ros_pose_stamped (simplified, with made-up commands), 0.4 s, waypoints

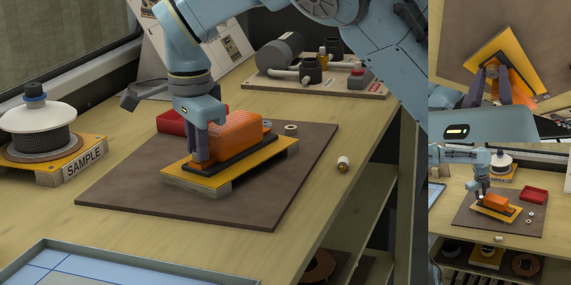R 563 -54 929, 1 0 -100, 77 -63 0, 25. Camera 97 807 1331, 42 -83 -38, -90 -43 -6
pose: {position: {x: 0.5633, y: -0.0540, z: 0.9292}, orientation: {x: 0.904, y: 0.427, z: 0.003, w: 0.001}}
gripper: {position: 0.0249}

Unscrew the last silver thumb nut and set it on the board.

pose: {position: {x: 0.5638, y: -0.0457, z: 0.9291}, orientation: {x: 0.722, y: 0.692, z: 0.003, w: 0.001}}
gripper: {position: 0.0189}
